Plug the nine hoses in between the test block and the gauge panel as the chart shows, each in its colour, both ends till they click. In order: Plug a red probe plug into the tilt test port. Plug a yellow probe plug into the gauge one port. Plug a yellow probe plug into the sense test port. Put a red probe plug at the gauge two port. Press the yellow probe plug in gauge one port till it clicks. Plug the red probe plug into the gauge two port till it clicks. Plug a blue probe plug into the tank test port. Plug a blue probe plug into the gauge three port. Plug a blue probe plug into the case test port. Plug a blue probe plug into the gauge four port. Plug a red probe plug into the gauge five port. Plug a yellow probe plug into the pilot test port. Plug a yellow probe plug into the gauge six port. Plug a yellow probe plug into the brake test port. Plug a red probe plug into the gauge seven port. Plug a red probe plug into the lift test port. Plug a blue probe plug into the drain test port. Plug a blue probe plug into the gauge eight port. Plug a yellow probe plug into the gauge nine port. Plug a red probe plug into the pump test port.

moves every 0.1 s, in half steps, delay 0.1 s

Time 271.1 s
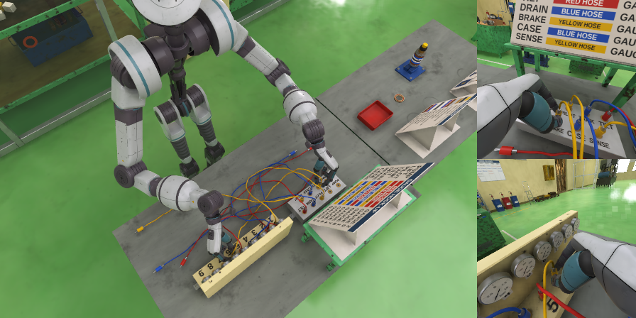C561 R497874338553580474453502412000t520545652i524575655m509556578e382861429 L601874423476581447408498538000t521455653i524425655m509444578e556851571

L500504500
hold
hold
hold
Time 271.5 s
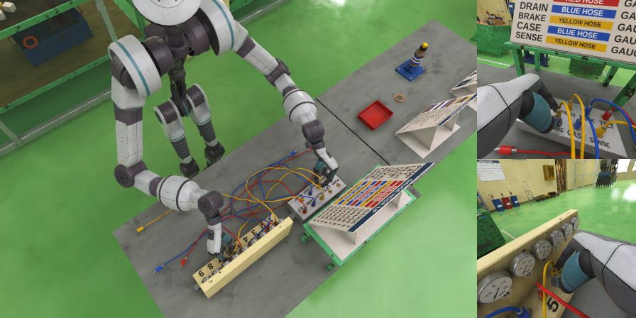C561 R497874338553580474453502412000t520545652i524575655m509556578e382861429 L601875423476581447408498538001t520455653i524425655m509444578e555852571

R498504500t503512496i502488497m500500501 L500504502t503486496i502513496
R498510500 L500508502i502514496
R498514500t502513496 L500512500
R500512502t501509497i501490497 L498514500t501490497i501511497
Rt500503499i500497499 L498510500t500496499i500503499
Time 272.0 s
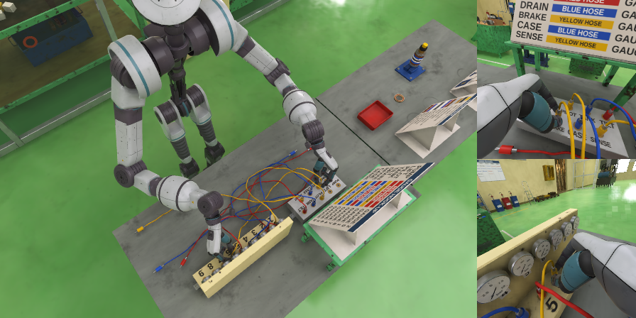C561 R497875338553580473453502412000t521546652i524575655m509556579e382861430 L601876423476581446407498538000t520455653i524425655m509444578e555852571

R502504502t500499500i500501500 L500506500t500501500i500499500
R504498499i500501500 L500498498
R504490499502502500500t500499500i500501500 L500492498t500501500i500499500
R503478495504508497500t500499500 L501476496499494504500t500501500
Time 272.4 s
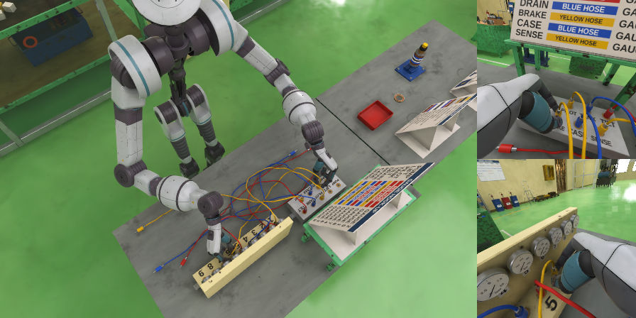C561 R497876338553580473453502412002t521544652i524577655m509556579e381862430 L601877424476581447407498538003t520456653i524423655m509444578e555852572

R503466493507512493500t501500500i500497499m500498514e523498492 L503464493500490508500t502497499i500504499m499502515
R503476493t502505499i501492498m500498512 L501472496499492506500t502492498i501509498m499502512
Rt502510497i502487496m500499506 Lt503487496i502514496m500501506
Rt502514495i503485495m500500496 L500504500t502484495i502515495m500500496
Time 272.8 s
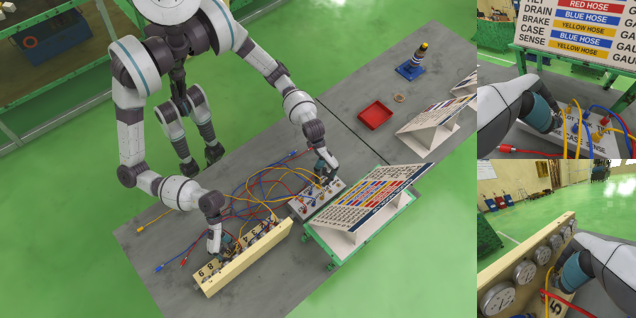C561 R498871337555579473449506414000t521544652i524575654m509554589e385861429 L601871422476580445406495534000t521454653i524426655m509446589e555852569

R500502502500502500500t501511497i502489497m500500496 L500504500t501489496i501511496m500500496
Rt501509498i501491498m500500496 Lm500500496
R502506500m500500496 L500508500m500500496
R500518498t501511496i501489496 L500518500t501486495i502513495
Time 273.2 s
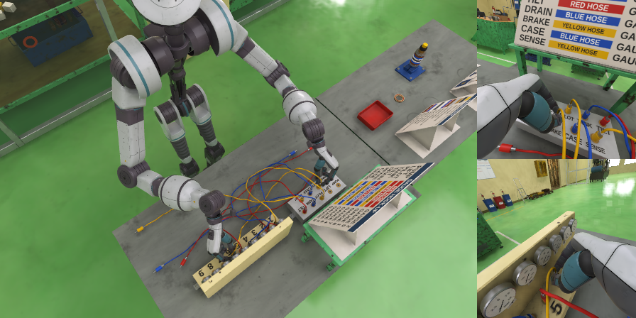C561 R498871337554579473448506415000t522547652i525571654m509554585e385862429 L601871423476580445406494533000t521452652i524429654m509446585e555852569

R500532500t501515495i502485495m500500496 L500532500t502483494i503516494m500500496
R500542500t501518493i503482493m500501497 L500542500t502480493i503519493m500499497
R502548500t501521492i503480492 L500550498502500502500t503477492i504521492
R502542498t501524491i504478491m500501498 L501536496t503475490i504524490m500499498
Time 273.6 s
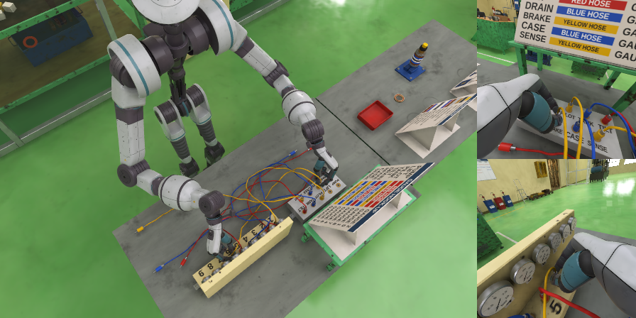C561 R497874338555579472448506415000t523547652i525570654m509554580e385862431 L601874423476580445406495534000t522452652i525429654m509445580e554853570

R502538498t501525490i504478490 L499532496t502474489i504524489m500499499
R504518497t500517494i503485494m500500502 L501512494t500483493i502516493m500500503
R502498500t498501499i500501500m500500506e498498488 L502492498t498500499i499501499m500500507e513494502
R487484509t497489501i498511502m499499512 L508476511t496513501i495491501m500503511e517486515
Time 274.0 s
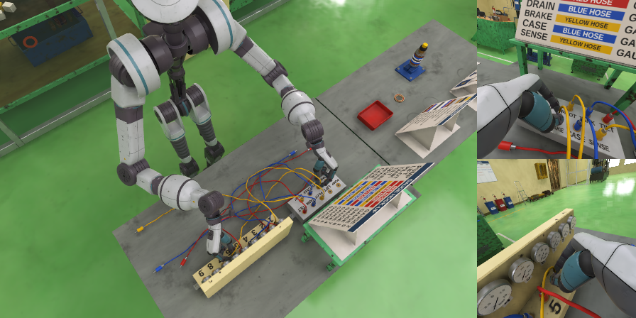C561 R497874338555578471448506415000t524546652i525569653m509555579e385862431 L601875424476579444406495533000t526452652i530429654m509444579e553853570

R470474516t497487501i497513501m499499511 L514468528t497515501i497489501m500502510e518480529
R472472516t497487501i497513501m500500503 L512468528t498514501i497488501m500500507
Rt499494500i499505500m500500503 L503480516t499506501i497495501m500499504
Rt500499500m500500502 Lt500501500
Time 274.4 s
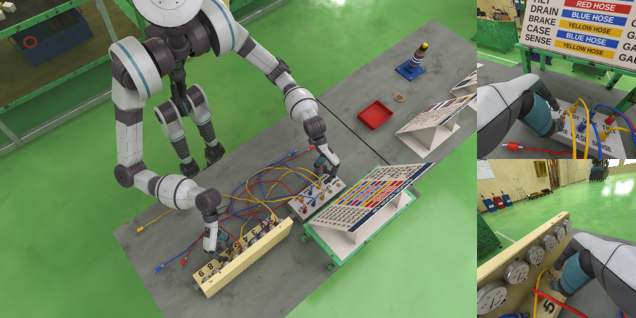C561 R493870340554579472448506415012t521535653i523582655m508554591e381862430 L603870427476580445406494533012t522465653i524419655m509447591e556851574

Ri500498500m500500503 L502506498i500501500
R502506498
Lt500499500
hold
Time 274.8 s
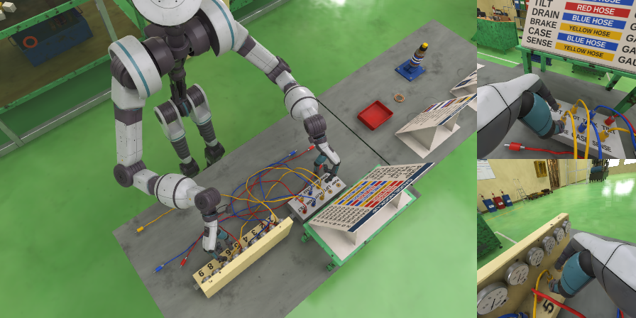C561 R493870340554579473448506415014t521534653i523582655m509554593e381862430 L603870427475580445406494533014t522466653i523418655m509446593e556850574

R497506505 L497504505
L498506502
hold
hold
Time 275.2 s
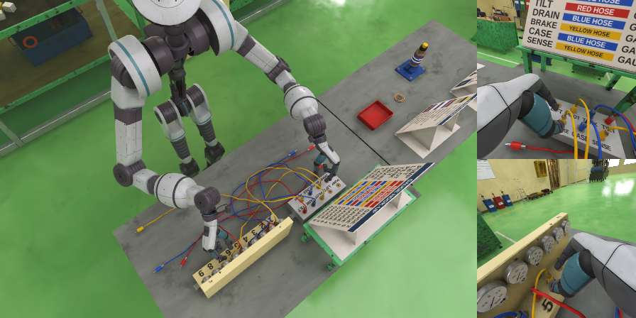C561 R493870340554579473448506415014t521534653i523582655m509554593e380862431 L603870428476580445406494533013t522466653i523418655m509446593e556850575

hold
hold
R481472518498494509500 L488474523505504495500t500504500i499496500
R463442532495486517500 L479444541512508488500t500505500
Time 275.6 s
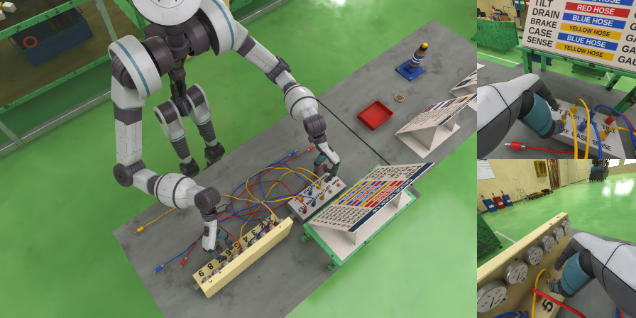C561 R493870341554580473448506415014t521534653i523582655m509554593e380862431 L603870428475580445406494534013t522466653i523418655m509446593e556850575

R459434530492480524500 L478434545515510483500
R465454521491478528500e454462460 L480454534519514480500
R472470512490476532500 L489470527522516479500
R473472507490476532500 L494472522522516479500
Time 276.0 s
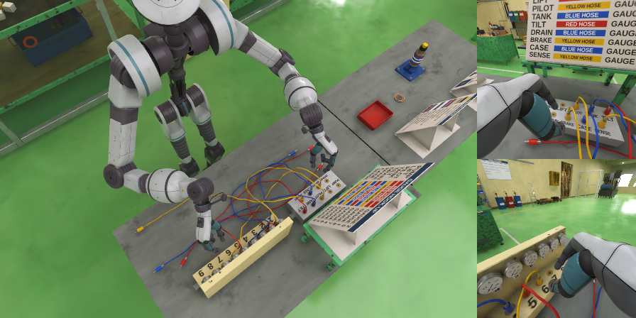C561 R484859346543586474460493409014t521534653i523582655m509554593e372857426 L599859437483588456409502541020t521470653i523414655m509446593e561844581

R471478506492476532500 L494478524521514480500
R471478506492476530500 L494478524521514480500
R470476504490476531500 L492478524520516478500
R470482502490476531500 L496484523520516478500
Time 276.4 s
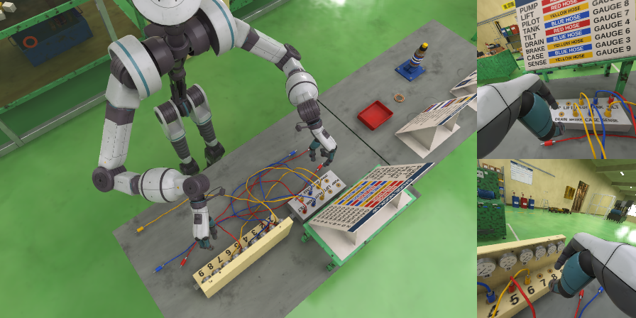C561 R478854347528592473479479405014t521534653i523582655m509554593e364849418 L599854442493595470414509550020t521471653i523414655m509446593e568837583

R469488498492476530500e455452468 L498490523521516480500
R469492496492476530500e455450468 L502492520521514480500
R471494496490476531500e458450472 L500494520521514480500
R471498496490476531500 L500498520520514478500
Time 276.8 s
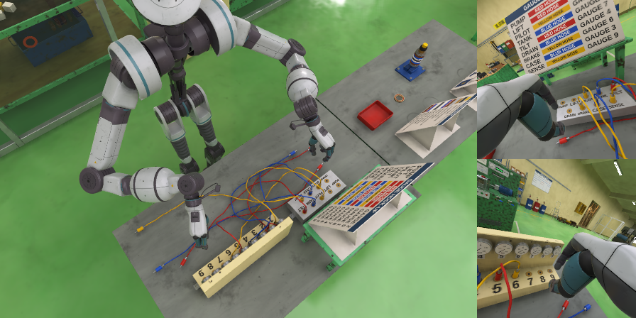C561 R471851347512594469500469405014t521534653i523582655m509554593e355839412 L599852447505599484422514560020t521471653i523414655m509446593e573831584

R470498494490476531500 L502502520520516478500
R470504494492478530500 L503506518520516478500
R470508492492478530500 L503508516521514480500
R471510489492476530500 L503510516521514480500e515478501
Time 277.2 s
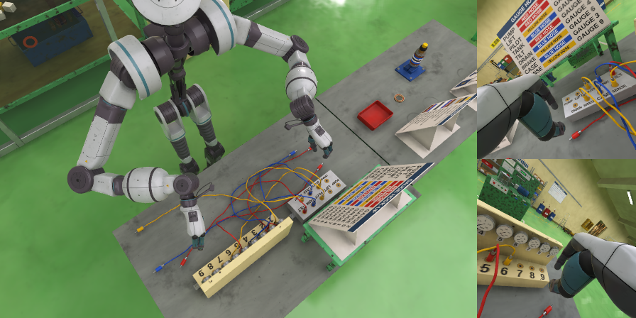C561 R465851345497593463522465409014t521534653i523582655m509554593e348830407 L600852451520598497431516571020t521471653i523414655m509446593e576826585

R471514489490476531500 L505514517521514480500
R473516489490476531500 L505516515520514478500
R474520491490476531500 L505522515520514478500
R475520488491476528500 L505522513520514478500
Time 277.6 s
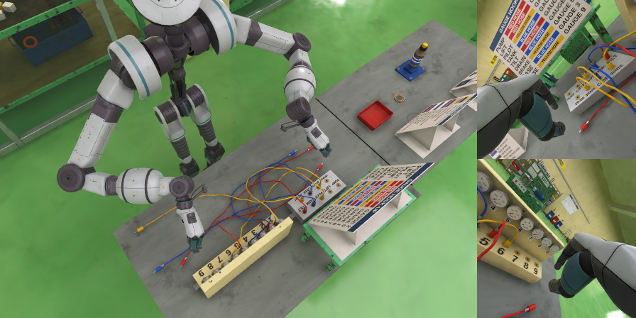C561 R458854343484588455545466417014t521534653i523582655m509554593e341822405 L601855455534594508441515579020t521471653i523414655m509446593e578823586

R475522488491476528500 L505526513520514478500
R475528488490476531500 L504528511521514480500
R478530490490476531500 L504530511521516480500
R480532492490478531500e484472493 L506532509518516478500
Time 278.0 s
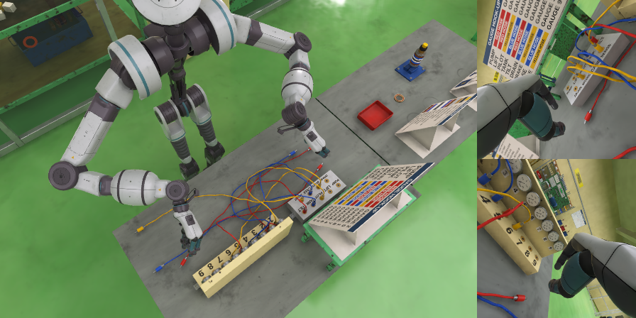C561 R453859340474579445565472429014t521534653i523582655m509554593e336816404 L603860458549586516451511586020t521471653i523414655m509446593e579822586

R482534491490478531500e486474492 L504536509518514478500
R482536491490476531500e487480496 L503540507520514478500
R484542491492476530500 L503544507520514478500
R484548493491478528500 L503548507519514480500
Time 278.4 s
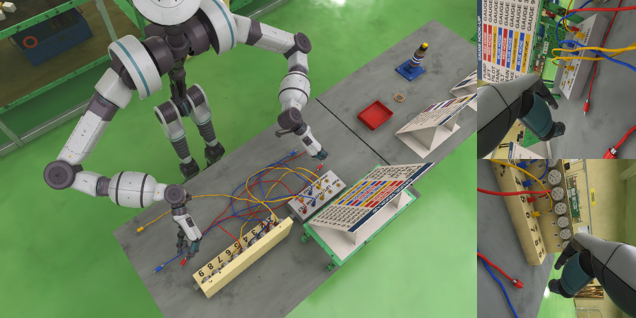C561 R449865338468568435580483442014t521534653i523582655m509554593e333811403 L605866460564574522462506592020t521471653i523414655m509446593e578822586

R487554494492482522500 L501554506515512483500
R489556496495486515500 L501556506510508488500
R493550495498492509500 L503552504505504495500e492510500
R495538497 L502538502502502498500e496506499
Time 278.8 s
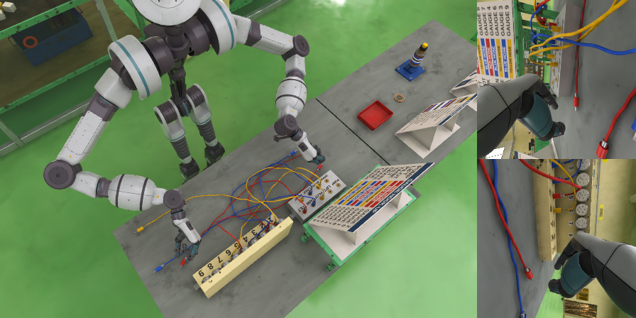C561 R446875336466560428588493453014t521534653i523582655m509554593e332812404 L606877461573565523469501595020t521471653i523414655m509446593e577825586

R498522500 L502522500
hold
hold
hold
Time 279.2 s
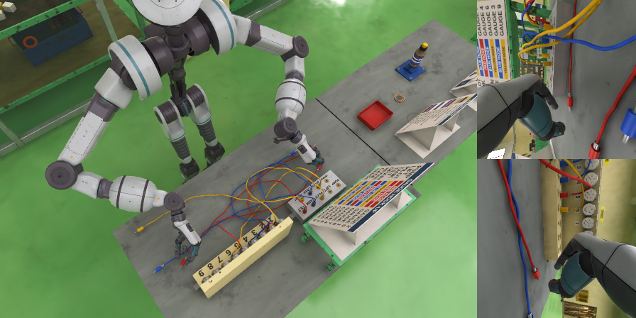C561 R446879336466560427588493453014t521534653i523582655m509554593e333813405 L606881461573564523470501595020t521471653i523414655m509446593e576826586

R500502500
hold
hold
R502498498 L502498498
R503498495
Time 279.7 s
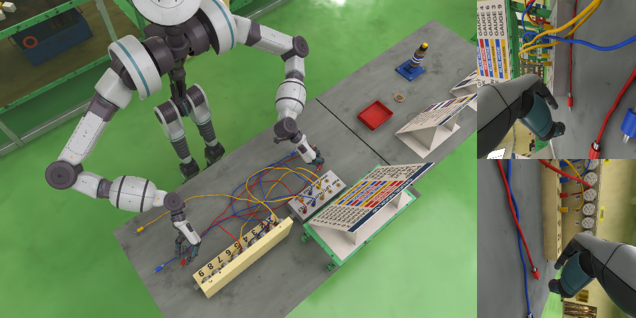C561 R446879336466560427588493453014t521534653i523582655m509554593e333813405 L606881461573564523470501595020t521471653i523414655m509446593e576826586

hold
hold
hold
L505526483
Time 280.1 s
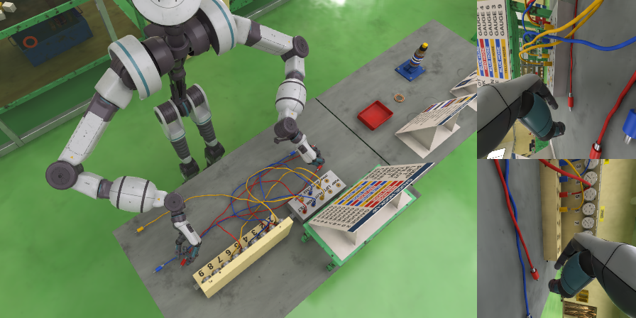C561 R447879335466560427588493453014t521534653i523582655m509554593e333813405 L606880461573564523470501595020t521471653i523414655m509446593e576826585

L510550468500502500500
L508556470
L505540483
L492526502
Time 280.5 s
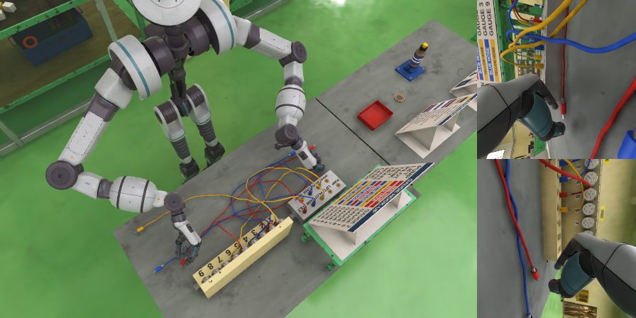C561 R447879335466560427588493453014t521534653i523582655m509554593e333814405 L608889456573564523470500595020t521471653i523414655m509446593e574831581

L478518514
L472508522
L472498522500500500500t500498500i500502500
L482484510500494500500t500499500i500501500e500500500
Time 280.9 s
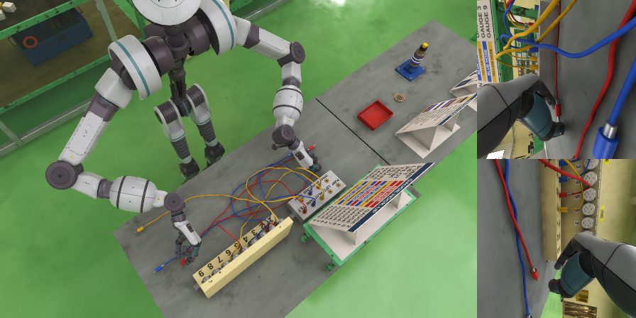C561 R446879335466560427588493453014t521534653i523582655m509554593e333813405 L604892459573564522470501596020t521471653i522414655m509446593e572832582

R500500500 L491474498500484498500t500493499i501507499m500500498e498508478
L500476490499472496500t500499500i500502500m499500500e489528453
L501486485499464496500
L501496485501460496500t501493499i501507498m500500499
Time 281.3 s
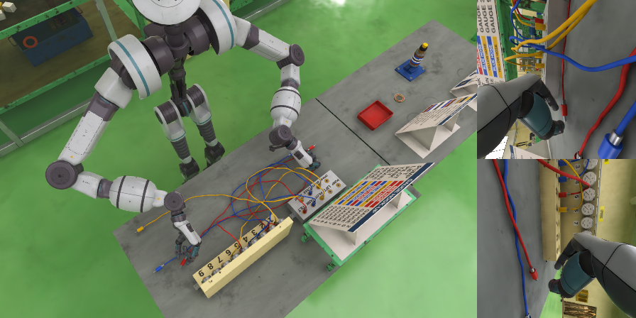C561 R447879335466560427588493453014t521534653i523582655m509554593e333813405 L602887459571563531458502591014t522467653i523418655m508446592e571834580

L503492483501458494500t500501500i500501500m500500501
L503494485501458494500t499500500i500501500
L501498485499458494500t500496499i501505499m500500498
L503496483498458492500t500501501i500498501m500499500
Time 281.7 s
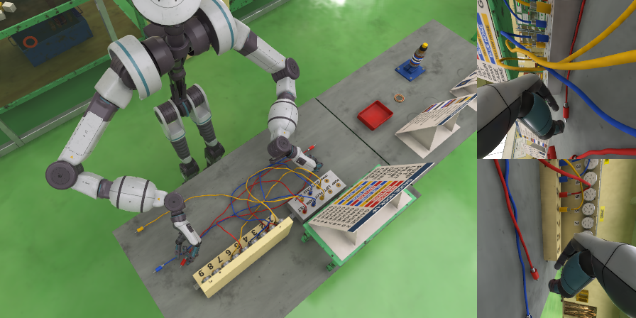C561 R446879335466560427588493453014t521534653i523582655m509554593e333813405 L602887457561562550435504576013t521466653i523420654m508446593e565844566

L501496484499460494500t500499500i500501500
L502496489501474496500t500503501i499495501m500500502
hold
hold
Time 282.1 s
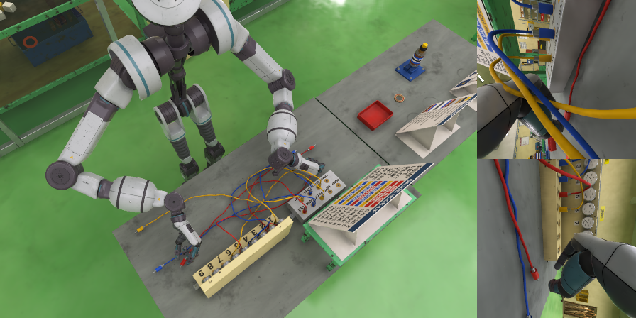C561 R446879335466560427588493453014t521534653i523582655m509554593e333813405 L602886455551560562420507559012t522465653i523420655m508446593e560849552

hold
L500500500
R500504500t500501500i500499500 L500500498500498500500t500498500i500501500
R496516501t500501500 L500502498500488500500i500502500
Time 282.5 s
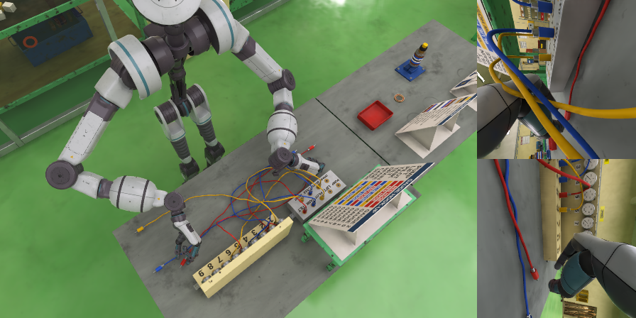C561 R447879335466560427588493453014t521534653i523582655m509554593e333813405 L602886456551560562420507559013t522466653i523418655m508446593e560849552

R494532503t501506499i501494499m500500499 L500504498500476500500t500491498i501509498m500500497e490506461
R494546503t500501500i500499500m500500501 L499514496500476500500t500498500i500502500m500500499
R496552503t500501500i500499500 L501522496500482500500t500494499i500505499m500500499
R496546503500502500500t500508498i501492498m500500498 L500530498500490500500t500503501i500497501m500500502
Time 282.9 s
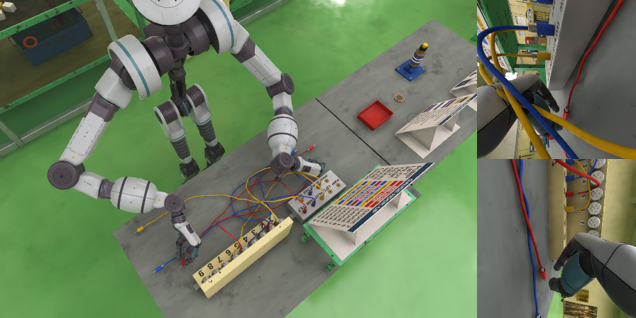C561 R446886336466560428588493453009t522537653i523579654m509554593e333816406 L602888455542560568412507548006t522461652i524424654m508446592e558850546

R498532502t500500501i500500501m499500500 L500526500t500499500i500502500m500500501
R500522500t500502500i500498500 L500522500t500503501i500498501
R500518500t501506499i501494499m500500498e504504499 L500520500
R500514500t501498500i500502500m500500501 L500516500
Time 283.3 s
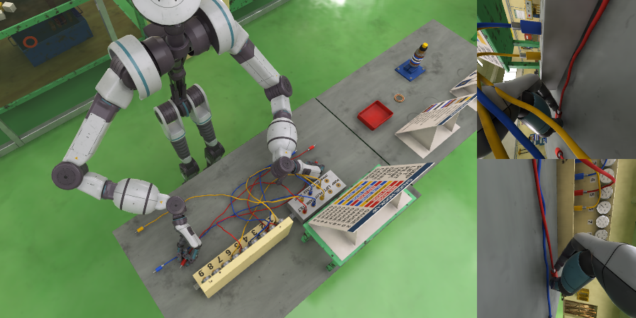C561 R445892336465560428588493452005t520539653i524577655m508554593e335820408 L602892455540560569411507545006t520461653i524423655m508446593e556852543

Rt502497501 Li500498500
R500512500t502500500i500498499m500500501 Lt502500501i500501500
Rt503510498i502488497m500500497 Lt502496500i500505500
Rt504519494i504479493 Li500504500
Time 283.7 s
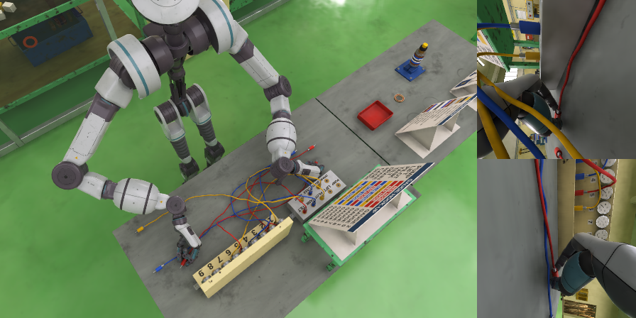C561 R445892336466559427588492452004t519541652i524577654m508554593e335820408 L601892455540560569411508545006t519460653i523422655m508446593e556852543

Rt504522493i504476492m500500496 Lt503495500i501506500
Rt503518494m500500496 Lt502496500i501507499
Rm500500496 Lt502496500i501508499
Rt503518493i504476491m500500496 Lt502496499i501508498
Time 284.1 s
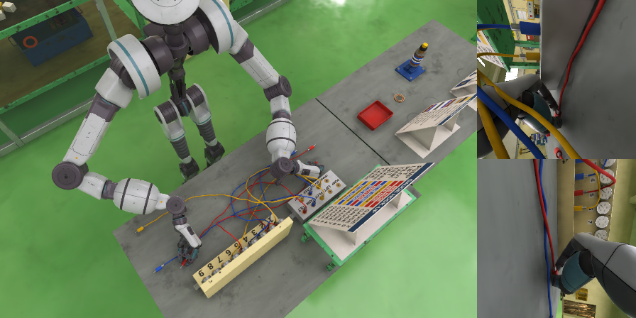C561 R445892336466559427588492452000t520546651i524576655m508555588e335820408 L601892455541560569411509545002t519457653i523423656m508446593e556852543

Rm500500496 Lt503487496i503517495m500500497
Rm500500496 Lt504479492i504525490m500501496
Lt504478491i505527489
R500510500m500500496 L502510502t504477492i505528489m500500496
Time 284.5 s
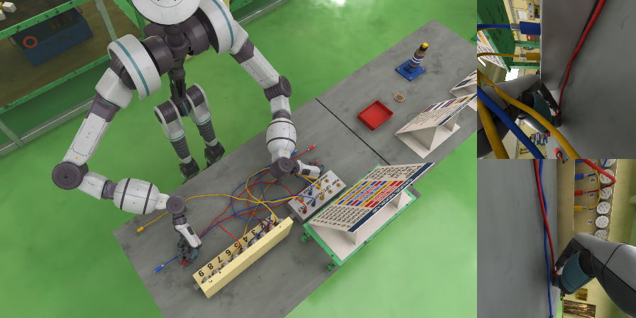C561 R445892336466559427588492452000t520546651i524576655m508555583e335820408 L602892455541560569411509545000t520454652i523424656m508446590e556853543

R500498500 L500500502t504478492m500500496
R500482500504500501500 L500484502m500500496
R502452508505506493500m500501498 L499454504493500507500m500500496
R503424516507514482500t503517494i503480493 L497424505485498509500
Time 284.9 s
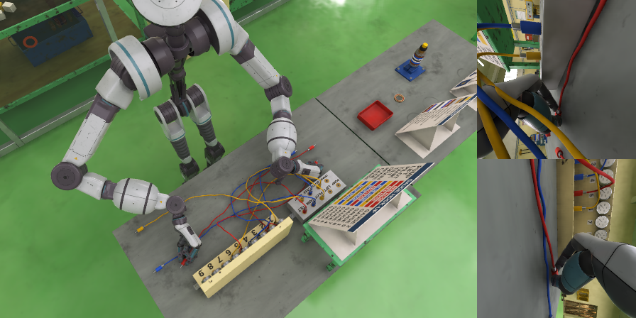C561 R445890336466560428588492452000t520545651i524575654m509555580e334819407 L602891455540560569411508545000t520454653i524426655m509446585e556853544

R505428524510520476500t503514496i503483495 L494424509478498512500t504477491m500500496e515486524
R505446524511522473500t503516495i503481494 L494446509476498515500e509492527
R506456519511524471500t504519493i504479492 L497456507474498513500i505526490m500499497
R507458517510524469500t503519494i503481493 L498458502474496513500
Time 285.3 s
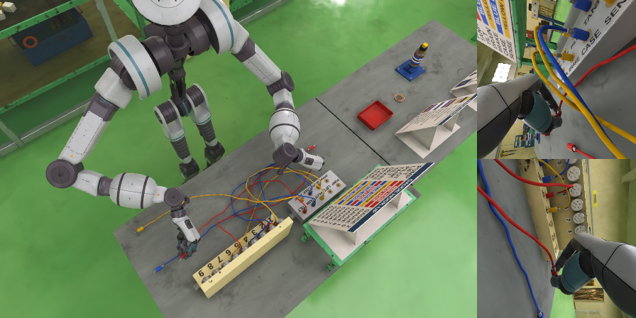C561 R447877341469570436578481440000t520544652i524574655m509556578e332816407 L600877456534573559410507544000t520455653i524426655m509446581e559851549

R508464519510524469500t504520493i504480492e501504504 L496462503476496515500
R510466520511524471500t504519493i503482493e504506501 L496462503474498515500m500499498
R512466518511524471500t503512496i502489496 L498464502474498513500
R514470518511524471500t502509498i500493498 L500472502474498513500t507483494i499519493
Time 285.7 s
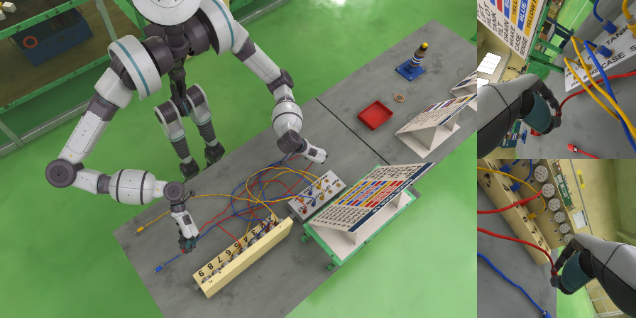C561 R449869345475581447562471427000t521544652i525573654m509556578e331816408 L599869456526586544409506541000t517454652i528427655m509445579e558851553

R513474516510524469500t502508498 L500474498474496513500t509482494i499520492
R513476516510524469500t502510497i501490497 L502476498474496513500t509488497i499514495
R513480516511524471500t502509497i501491497 L502478498474498513500t509489497i501511496
R515478515511524471500i501490497 L504478497474498513500i502511497
